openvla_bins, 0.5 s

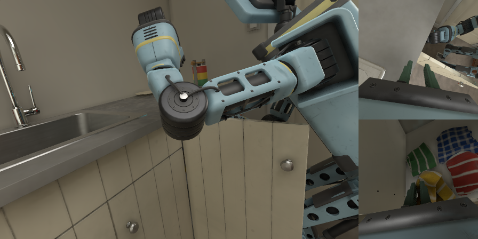R 44 162 970, -63 63 46, 52 -10 85, 10. L -16 -128 669, 28 71 65, 92 -1 -39, 30. Base. Camera 1064, -12 -96 -26

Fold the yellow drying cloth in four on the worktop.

128 128 125 127 126 130 12 128 128 128 128 128 128 70 128 128 128
